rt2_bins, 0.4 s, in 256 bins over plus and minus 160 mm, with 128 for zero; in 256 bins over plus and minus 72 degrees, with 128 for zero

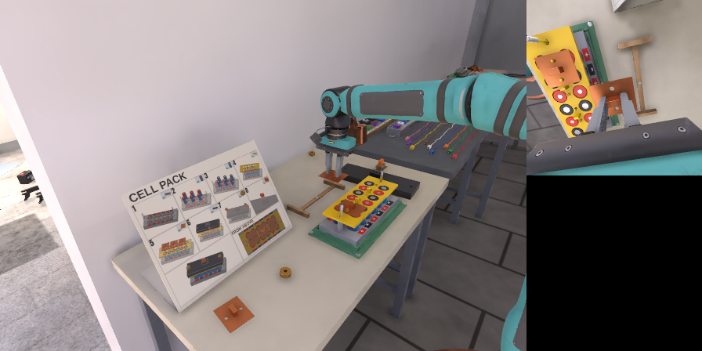R 655 -71 148, 1 1 -100, 99 15 1, 23. Base. Camera 93 638 605, 71 -53 -46, -62 -78 -5

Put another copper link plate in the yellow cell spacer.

0 70 115 117 128 128 128 254 128 128 128
